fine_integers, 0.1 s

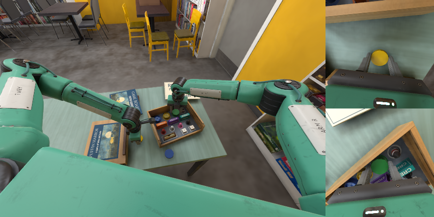R 590 35 44, 0 0 -100, 8 -100 0, 46. L 378 214 14, 0 0 -100, -94 -33 0, 46. Base. Camera 130 18 641, 61 14 -78, 22 -98 0
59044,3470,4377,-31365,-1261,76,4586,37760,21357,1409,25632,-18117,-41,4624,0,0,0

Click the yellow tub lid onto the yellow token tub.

59065,3501,3647,-31366,-1259,76,4096,37740,21350,1391,25640,-18127,-21,4132,7,-2,-1
